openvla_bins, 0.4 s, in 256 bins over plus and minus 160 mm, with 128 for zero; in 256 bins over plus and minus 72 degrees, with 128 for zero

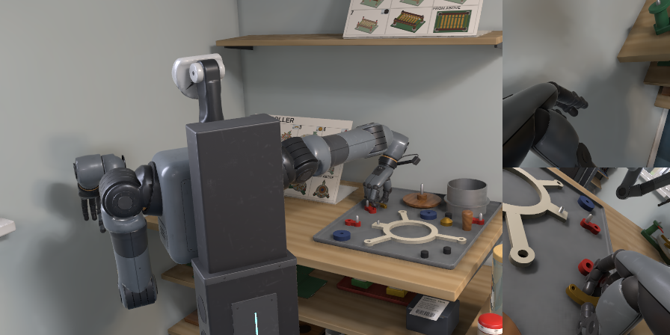R 431 130 1998, 7 96 28, -82 21 -53, 0, tips 17 37 107, 25 61 108, 6 44 71, -13 40 63. L -445 160 1747, 7 96 28, 35 25 -91, 96, tips 17 13 122, 29 -106 123, 6 -107 125, -18 -107 121. Base. Camera 1530, -7 -96 -29

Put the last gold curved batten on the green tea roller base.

127 113 124 128 128 128 1 128 128 128 128 128 128 128 128 125 128 128 125 128 128 128 128 128 128 255 128 128 128 128 128 128 128 128 128 128 128 128 128 128 128
